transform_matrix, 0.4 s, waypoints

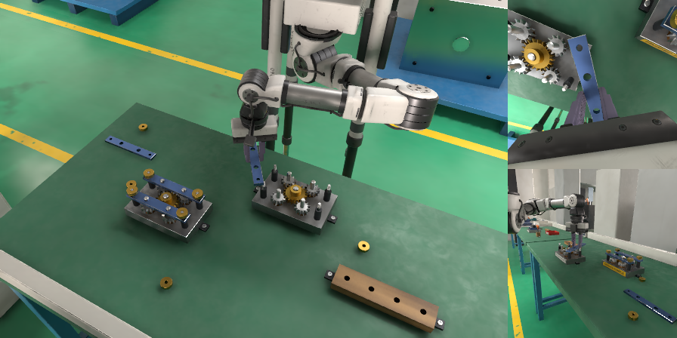R 544 -85 117, 0 0 -100, 43 -91 0, 26. Base. Camera 1276 162 887, -65 -22 -73, -31 95 -1
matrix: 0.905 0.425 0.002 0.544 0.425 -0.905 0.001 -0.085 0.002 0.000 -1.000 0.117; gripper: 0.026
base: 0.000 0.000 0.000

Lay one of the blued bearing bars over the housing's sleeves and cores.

matrix: 0.584 0.812 0.000 0.545 0.812 -0.584 -0.003 -0.014 -0.002 0.002 -1.000 0.129; gripper: 0.017
